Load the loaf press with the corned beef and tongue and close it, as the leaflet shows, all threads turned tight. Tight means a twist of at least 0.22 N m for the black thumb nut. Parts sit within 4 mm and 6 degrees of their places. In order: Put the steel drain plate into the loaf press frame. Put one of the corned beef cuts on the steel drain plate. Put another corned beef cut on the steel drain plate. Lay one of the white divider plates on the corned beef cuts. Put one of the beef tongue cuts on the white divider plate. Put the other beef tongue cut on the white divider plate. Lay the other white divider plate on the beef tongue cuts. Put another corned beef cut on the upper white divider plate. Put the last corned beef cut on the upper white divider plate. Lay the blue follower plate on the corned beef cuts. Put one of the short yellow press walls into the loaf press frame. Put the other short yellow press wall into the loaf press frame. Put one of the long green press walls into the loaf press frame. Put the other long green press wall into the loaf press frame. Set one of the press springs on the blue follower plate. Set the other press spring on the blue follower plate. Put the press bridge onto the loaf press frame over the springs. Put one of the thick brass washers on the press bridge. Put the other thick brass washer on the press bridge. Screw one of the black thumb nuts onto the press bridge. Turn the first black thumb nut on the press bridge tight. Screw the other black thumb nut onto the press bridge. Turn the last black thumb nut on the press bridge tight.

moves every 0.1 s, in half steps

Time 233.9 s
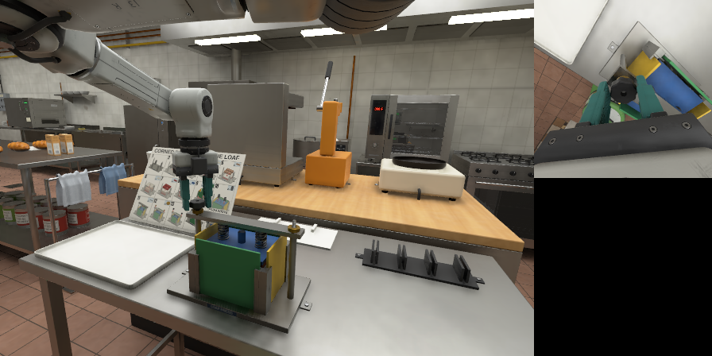C513 R462556405501600500585500553041e432471333

R500498500499386502500
R500498500499386502500e499504497
R500500500500386500500
R500500500500386500500
R500500500500386500500e501512498
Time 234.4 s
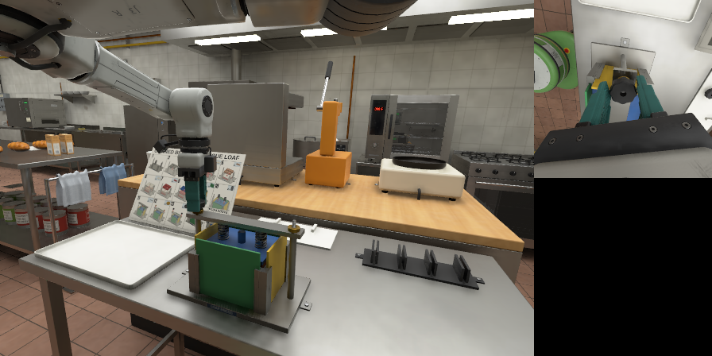C513 R462556405500600500497500600041e432473332

R500500500500386500500
R500500500500386500500e500512496
R500500500500386500500
R500498500500386500500e501510498
R501500498500388500500
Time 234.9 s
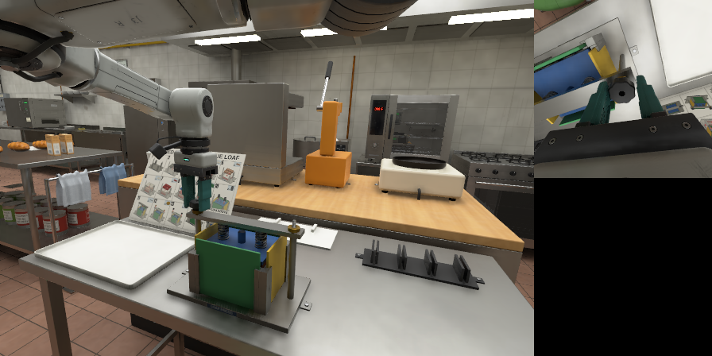C513 R462556405500600500412500548041e432477330

R501500498500388500500
R500500500500386500500e500512496
R500498500500386500500
R500500500498386499500
R501500498498386499500e504522498
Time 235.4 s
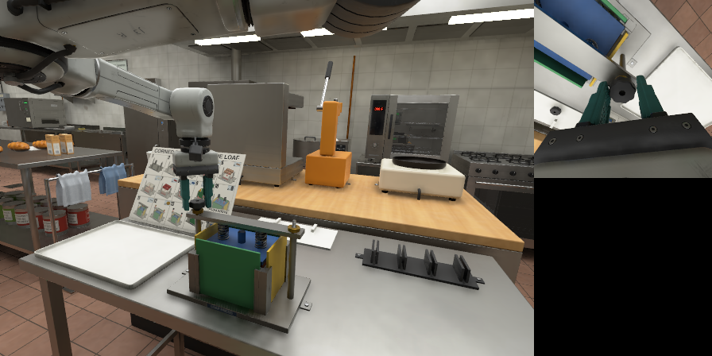C513 R462556405500600500414500448041e432481329

R500500500500386500500
R500500500500386500500e503518495
R500500500500386500500
R500498500500386500500
R501500498500386500500e505522496
